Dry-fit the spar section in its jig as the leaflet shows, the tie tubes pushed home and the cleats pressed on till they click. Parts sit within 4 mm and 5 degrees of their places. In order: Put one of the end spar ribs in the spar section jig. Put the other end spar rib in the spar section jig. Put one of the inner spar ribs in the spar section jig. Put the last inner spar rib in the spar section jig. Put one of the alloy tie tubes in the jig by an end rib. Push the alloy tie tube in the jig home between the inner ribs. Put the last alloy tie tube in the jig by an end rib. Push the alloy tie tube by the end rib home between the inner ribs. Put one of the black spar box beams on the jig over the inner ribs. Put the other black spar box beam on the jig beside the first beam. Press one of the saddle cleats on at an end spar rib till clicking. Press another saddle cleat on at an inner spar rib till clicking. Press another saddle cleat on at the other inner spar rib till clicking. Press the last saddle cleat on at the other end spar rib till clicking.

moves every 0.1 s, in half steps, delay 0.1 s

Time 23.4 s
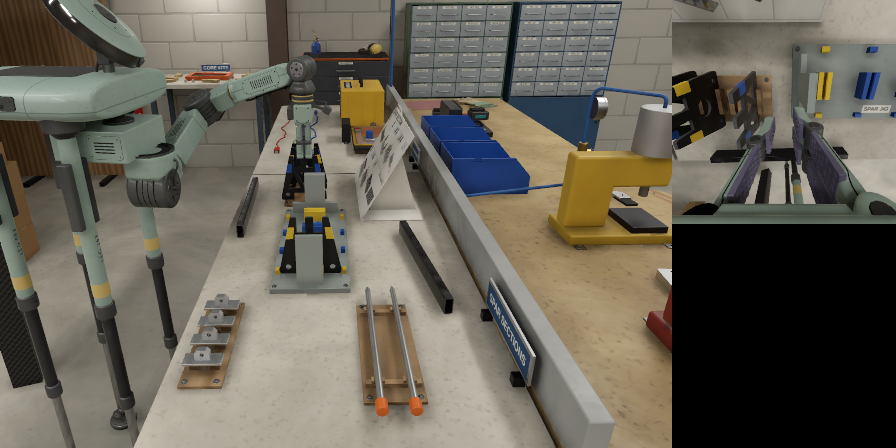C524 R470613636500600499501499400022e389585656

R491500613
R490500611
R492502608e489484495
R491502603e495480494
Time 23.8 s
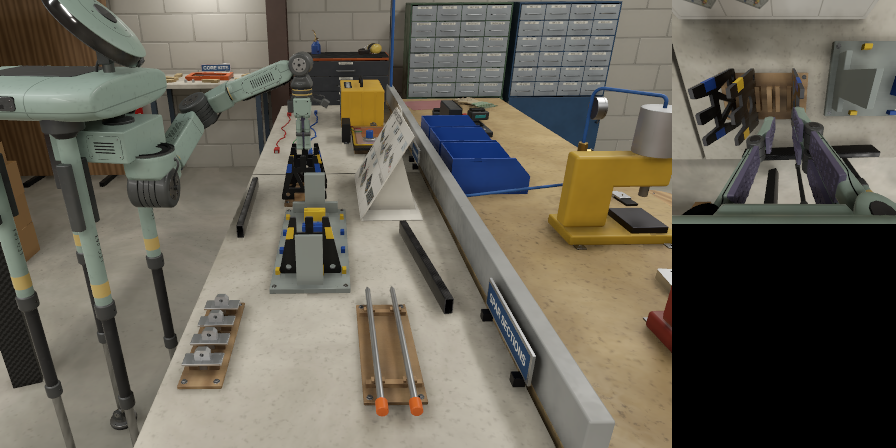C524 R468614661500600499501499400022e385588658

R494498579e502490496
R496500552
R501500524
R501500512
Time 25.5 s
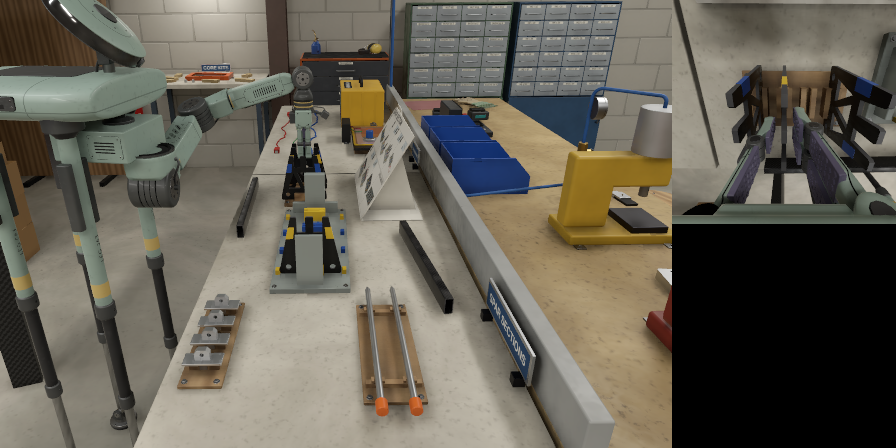C524 R467627676500600500502500400022e382592660

hold
R500500500500500500478
hold
hold
hold
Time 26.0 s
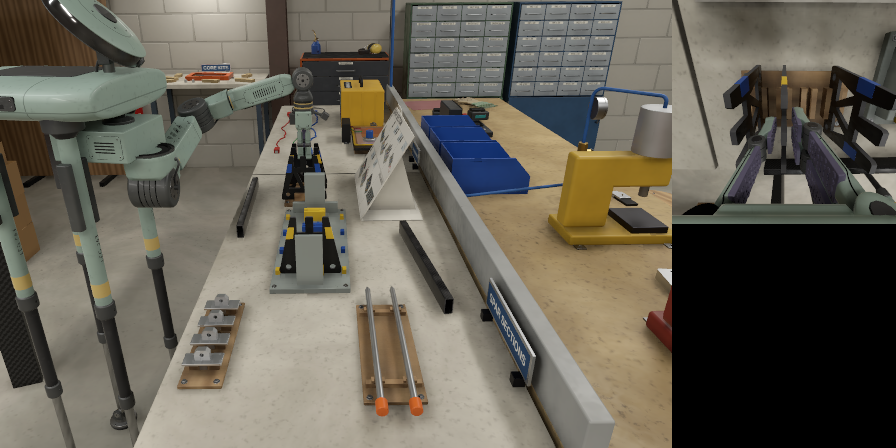C524 R467627676500600500502500400012e382592660

hold
hold
hold
hold
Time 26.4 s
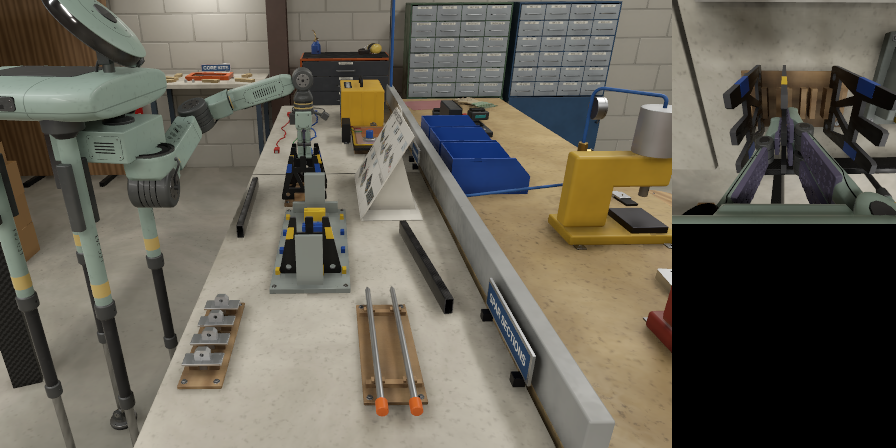C524 R467627676500600500502500400005e382592660

hold
hold
R500480500
R500456497
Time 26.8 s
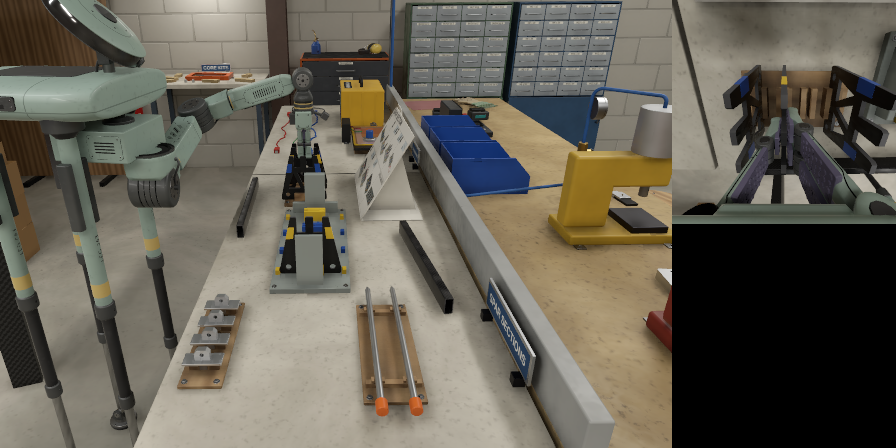C524 R467627676500600500502500400005e382592660

R502430486
R504416472
R504406458500500497500e522474486
R501408450502500493500e514486492
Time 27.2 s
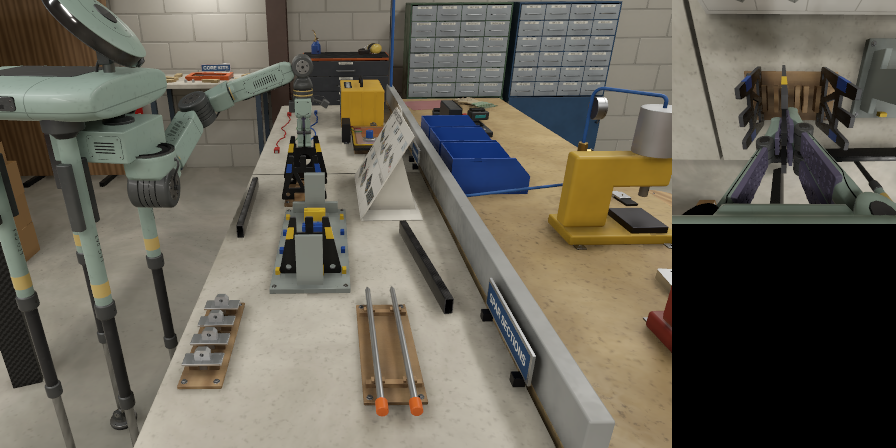C524 R467614673500600500502500400005e385586657

R488408447501500482500e486492498
R477410448500500473500e461498504
R468412446498500467500e450502507
R473424446498500470500
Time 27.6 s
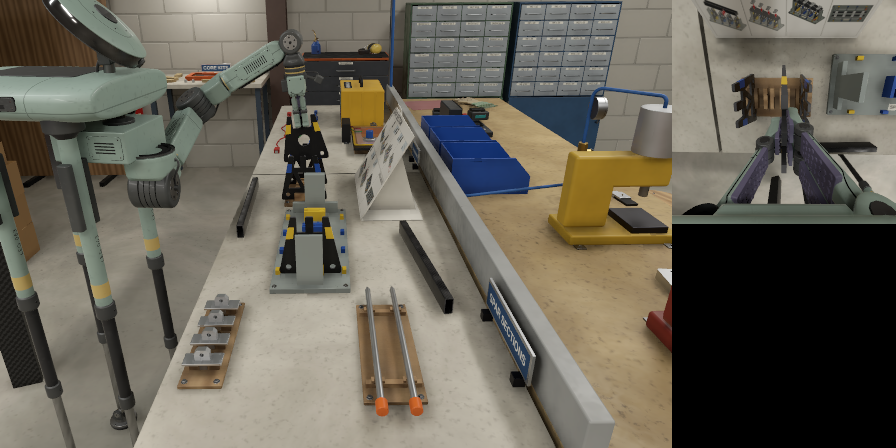C524 R465595662512599501502501400005e383584657

R486452443495500479500
R501476437493500490500
R516500424490502500500
R524512408491502504500e539502499
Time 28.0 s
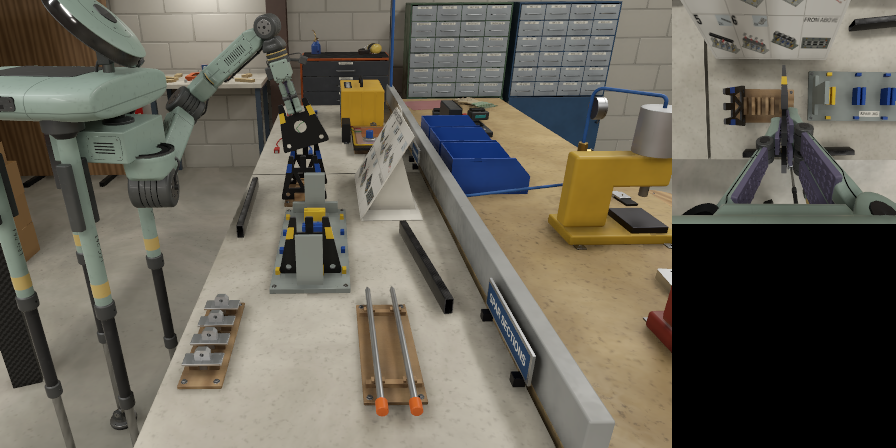C524 R462583648528596498502497400005e377583657

R530518399492502509500e551502495
R531522400494502512500e557496490
R533534406497500517500e568498488
R537548416503500520500e574498483
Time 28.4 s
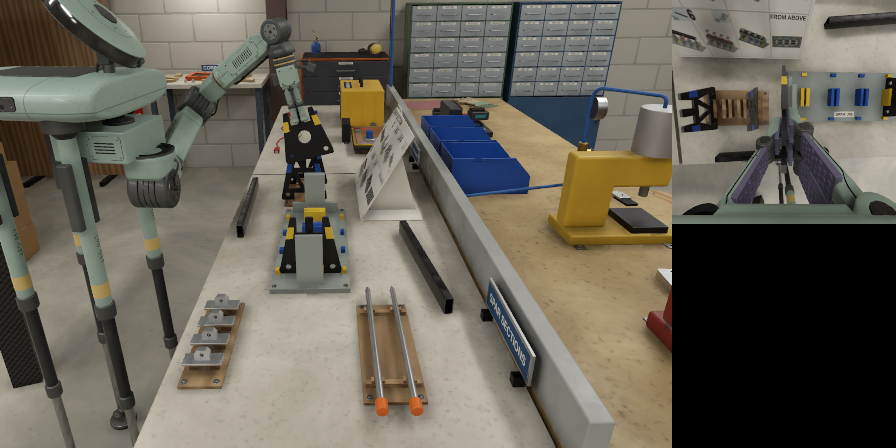C524 R468587630522597493501492400005e386583656

R540566426508500524500
R538578440512500526500
R527584455509500518500e543500484
R518586467505500511500e520510497
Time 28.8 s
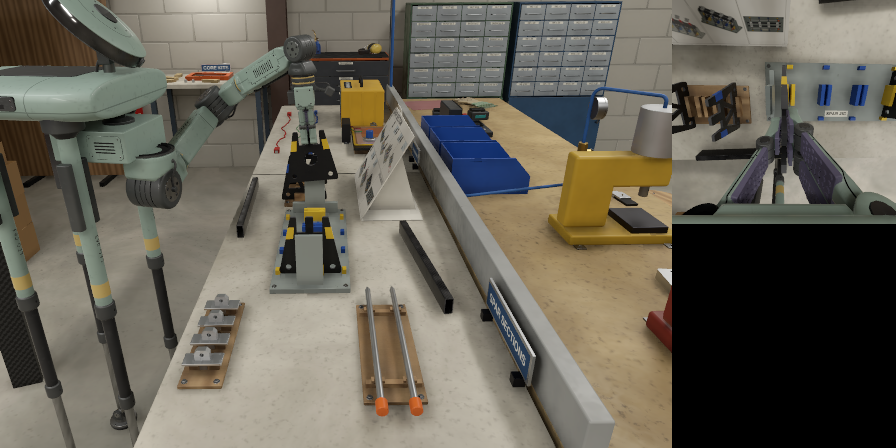C524 R476603612502600499502499400005e404582650

R507568482e505518506
R502544493e499516508
R500524500e498512507
R500510500
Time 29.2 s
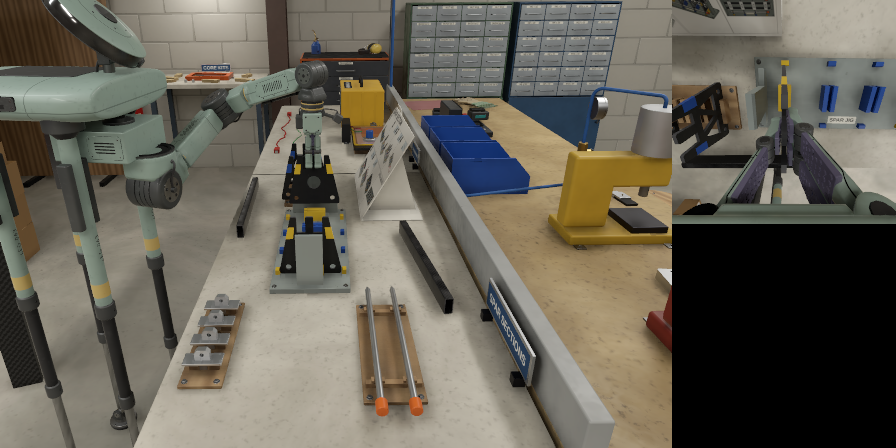C524 R478616609500600501502501400005e405585651

hold
hold
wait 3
R499506498497502500500
R497514500
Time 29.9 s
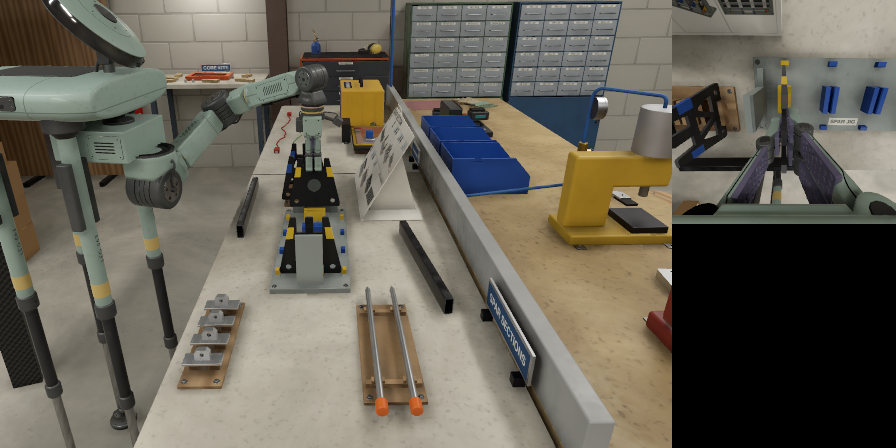C524 R478617609500600500502500400005e405585652

R498518501
R500520500
R500526500
R500528500
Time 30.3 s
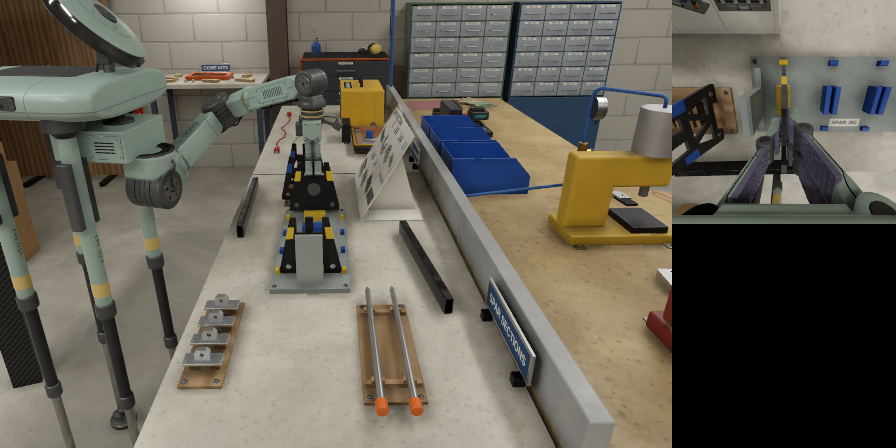C524 R478621609500600499501499400005e404588653

R500528500
R500526500
R500516500
hold
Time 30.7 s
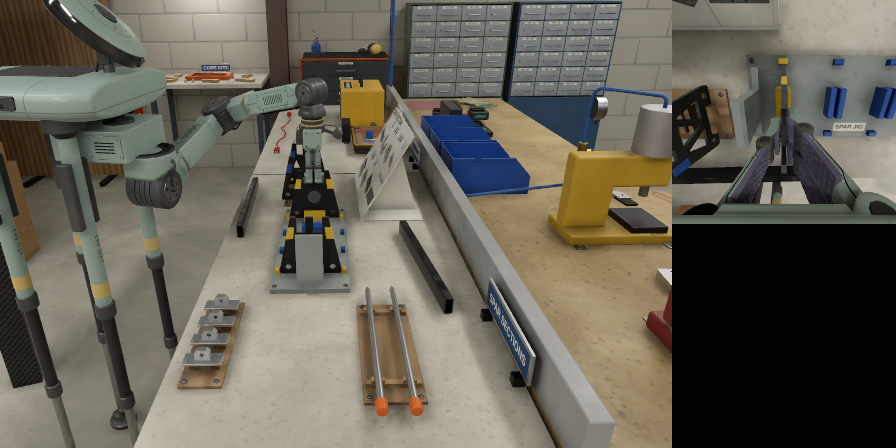C524 R478626609500600499501499400005e404590654

hold
R500502500500502500510
hold
hold
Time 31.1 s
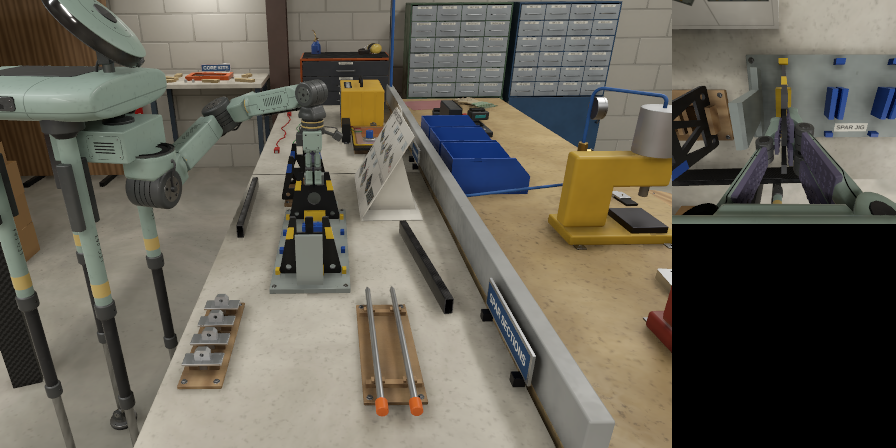C524 R478627609500600499501499400008e404591654

hold
R500490500
R500474500
R500454503
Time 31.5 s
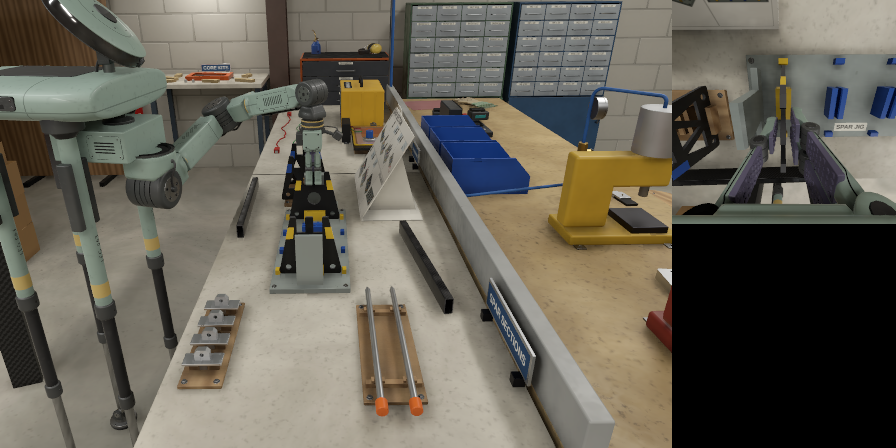C524 R478626609500600499501499400016e404591654

R498442507
R494444522
R489464545
R484484569500498500506
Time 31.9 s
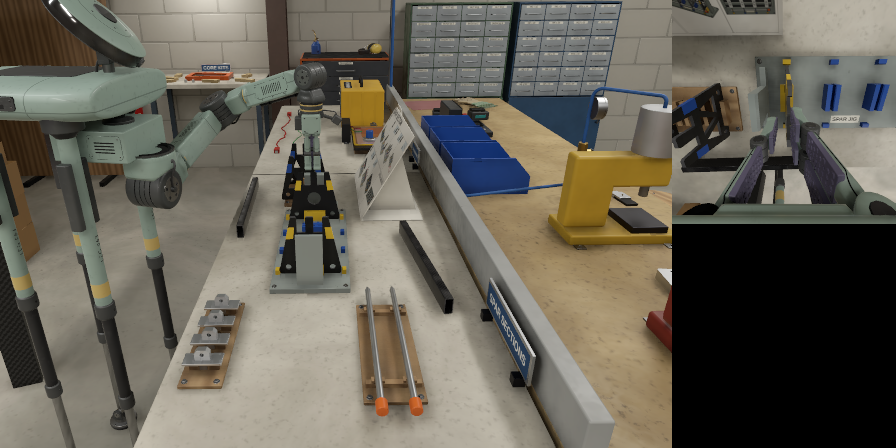C524 R477615612500600499501499400016e403586652

R478496585
R475498595e442492513
R473500599e442486508
R475498598
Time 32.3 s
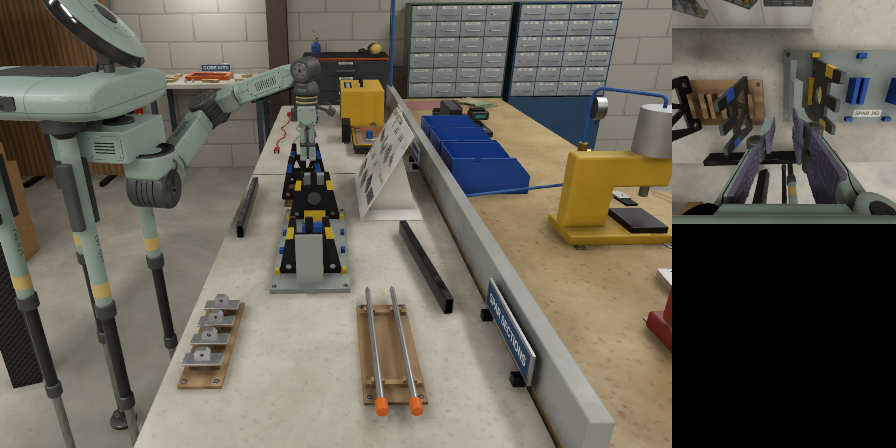C524 R472614631500600499501499400022e394586656

R477500591
R481500576
R485500553
R492500530
